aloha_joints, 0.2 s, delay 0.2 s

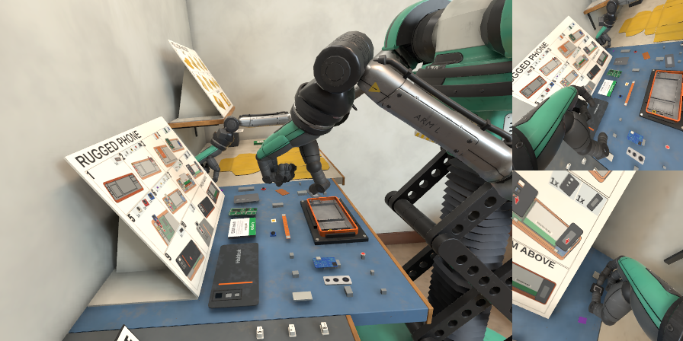R joints 52 15 -23 48 29 -53 9, 695 -217 22, 0 15 -99, 100 -2 0, 5, tips 17 32 107, 18 60 108, 6 44 66, -10 41 60, -21 41 54. L joints 22 34 -3 116 62 -93 -11, 447 201 166, -11 -11 -99, -75 67 1, 35, tips 15 -12 111, 15 -82 113, 7 -43 74, -10 -40 66, -22 -39 60. Torso joints 286. Base. Camera 500 627 349, 2 -95 -32, -100 0 -8
[0.381, 0.585, -0.051, 2.026, 1.079, -1.632, -0.197, 0.37, 0.015, -0.012, 0.111, 0.015, -0.082, 0.113, 0.007, -0.043, 0.074, -0.010, -0.040, 0.066, -0.022, -0.039, 0.060, 0.908, 0.256, -0.401, 0.843, 0.514, -0.931, 0.163, 0.05, 0.017, 0.032, 0.107, 0.018, 0.060, 0.108, 0.006, 0.044, 0.066, -0.010, 0.041, 0.060, -0.021, 0.041, 0.054, 0.286, 0.000, 0.000, 0.000]

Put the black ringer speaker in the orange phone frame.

[0.381, 0.586, -0.051, 2.028, 1.079, -1.632, -0.196, 0.37, 0.015, -0.012, 0.111, 0.015, -0.082, 0.112, 0.007, -0.043, 0.074, -0.010, -0.040, 0.066, -0.021, -0.040, 0.059, 0.851, 0.293, -0.393, 0.978, 0.507, -0.994, 0.203, 0.00, 0.017, 0.035, 0.105, 0.019, 0.057, 0.106, 0.006, 0.044, 0.067, -0.010, 0.041, 0.059, -0.021, 0.040, 0.054, 0.286, 0.000, 0.000, 0.000]
